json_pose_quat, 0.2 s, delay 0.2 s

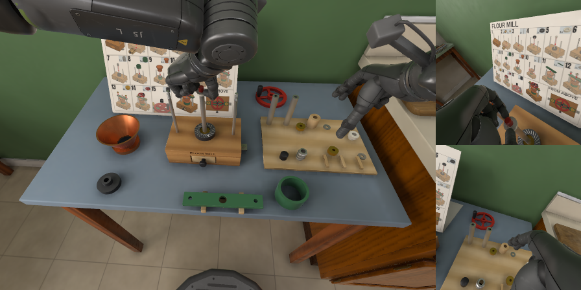R 458 -225 1002, 7 25 -96, 97 -26 0, 96, tips 15 -12 123, 24 106 124, 6 107 125, -10 40 66, -22 39 59. L 506 69 996, 20 -11 -97, -51 -86 -1, 9, tips 17 -30 107, 18 -62 108, 7 -45 64, -10 -42 57, -22 -41 52. Base. Head 4 45. Camera 133 3 1291, 61 5 -79, 6 -100 -1
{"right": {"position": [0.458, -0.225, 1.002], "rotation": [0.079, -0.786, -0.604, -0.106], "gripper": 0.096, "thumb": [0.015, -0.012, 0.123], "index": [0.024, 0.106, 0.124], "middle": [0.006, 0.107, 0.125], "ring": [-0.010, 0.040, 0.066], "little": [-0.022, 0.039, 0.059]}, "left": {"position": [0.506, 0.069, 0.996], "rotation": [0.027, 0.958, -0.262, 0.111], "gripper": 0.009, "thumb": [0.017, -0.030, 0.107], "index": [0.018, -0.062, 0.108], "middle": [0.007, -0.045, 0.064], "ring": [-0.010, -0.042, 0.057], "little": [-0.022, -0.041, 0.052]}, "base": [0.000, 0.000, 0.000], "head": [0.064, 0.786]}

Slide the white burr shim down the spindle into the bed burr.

{"right": {"index": [0.024, 0.106, 0.125], "middle": [0.007, 0.106, 0.125], "little": [-0.021, 0.039, 0.059]}, "left": {"position": [0.506, 0.069, 0.964], "rotation": [0.044, 0.951, -0.259, 0.164], "gripper": 0.000, "thumb": [0.016, -0.032, 0.106], "index": [0.018, -0.058, 0.107], "ring": [-0.011, -0.042, 0.057], "little": [-0.021, -0.041, 0.052]}}
